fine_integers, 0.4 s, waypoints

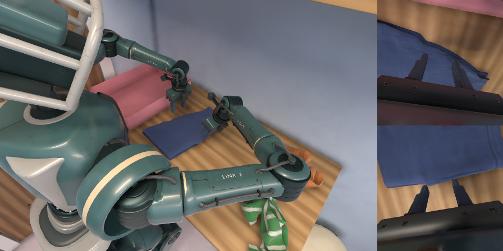R 474 -74 851, 3 42 -91, 100 -7 0, 49. L 487 120 842, 0 9 -100, 100 -7 0, 50. Base. Camera -5 -410 1475, 51 47 -72, 69 -72 2
47391,-7439,85096,-20585,-19104,-4540,4917,48748,11964,84246,-22534,-20923,-975,5013,0,0,0

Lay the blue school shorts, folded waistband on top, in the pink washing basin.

47572,-4823,78581,-20803,-19500,-4144,4917,48899,11139,77743,-22879,-21375,5,5013,0,-4,0
